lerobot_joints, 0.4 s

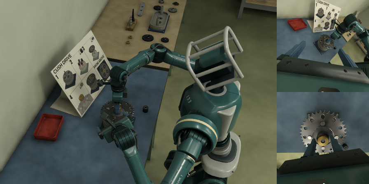R joints 98 0 -84 74 -84 97 55, 453 74 1003, 0 1 -100, 35 -94 -1, 46. L joints 20 69 31 118 -65 87 7, 376 318 1172, 54 -68 -50, -62 -72 30, 110. Torso joints 348. Base. Camera 4 1147 2168, 23 -70 -67, -94 -35 5
{"right_j1.pos": 98.2, "right_j2.pos": 0.0, "right_j3.pos": -84.4, "right_j4.pos": 74.2, "right_j5.pos": -83.7, "right_j6.pos": 97.1, "right_j7.pos": 54.6, "right_grip.pos": 42, "left_j1.pos": 19.6, "left_j2.pos": 68.6, "left_j3.pos": 30.9, "left_j4.pos": 117.9, "left_j5.pos": -65.3, "left_j6.pos": 87.0, "left_j7.pos": 6.8, "left_grip.pos": 100, "t1.pos": 347.9, "forward.pos": 0.0, "left.pos": 0.0, "turn_left.pos": 0.0}

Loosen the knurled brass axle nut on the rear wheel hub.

{"right_j1.pos": 98.1, "right_j2.pos": 0.0, "right_j3.pos": -84.4, "right_j4.pos": 74.2, "right_j5.pos": -83.8, "right_j6.pos": 97.1, "right_j7.pos": 54.6, "right_grip.pos": 39, "left_j1.pos": 19.6, "left_j2.pos": 68.6, "left_j3.pos": 30.9, "left_j4.pos": 117.8, "left_j5.pos": -65.3, "left_j6.pos": 87.0, "left_j7.pos": 6.8, "left_grip.pos": 100, "t1.pos": 347.9, "forward.pos": -0.1, "left.pos": 0.0, "turn_left.pos": 0.0}
